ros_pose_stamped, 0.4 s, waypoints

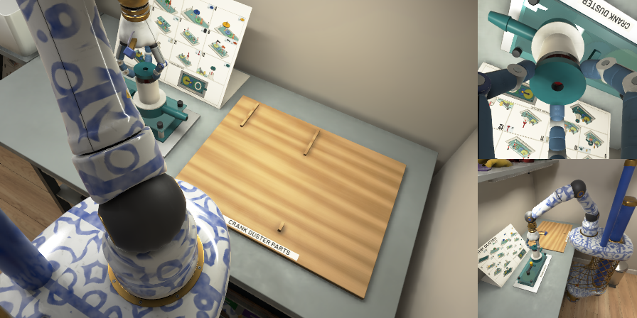R 443 321 188, 1 1 -100, 6 100 1, 51, tips 0 -33 146, 30 17 145, -29 17 146. Base. Camera -104 -200 785, 56 24 -79, 48 -87 7
pose: {position: {x: 0.4434, y: 0.3208, z: 0.1881}, orientation: {x: 0.032, y: 0.999, z: 0.005, w: 0.005}}
gripper: {position: 0.0510}
thumb: {thumb_x: 0.0000, thumb_y: -0.0325, thumb_z: 0.1459}
index: {index_x: 0.0295, index_y: 0.0172, index_z: 0.1454}
middle: {middle_x: -0.0295, middle_y: 0.0167, middle_z: 0.1464}
base: {forward: 0.0000, left: 0.0000, turn_left: 0.000}

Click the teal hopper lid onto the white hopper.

pose: {position: {x: 0.4434, y: 0.3208, z: 0.2001}, orientation: {x: 0.036, y: 0.999, z: 0.002, w: 0.001}}
gripper: {position: 0.0365}
thumb: {thumb_x: 0.0000, thumb_y: -0.0262, thumb_z: 0.1445}
index: {index_x: 0.0204, index_y: 0.0124, index_z: 0.1434}
middle: {middle_x: -0.0192, middle_y: 0.0108, middle_z: 0.1434}
base: {forward: 0.0000, left: -0.0001, turn_left: 0.000}
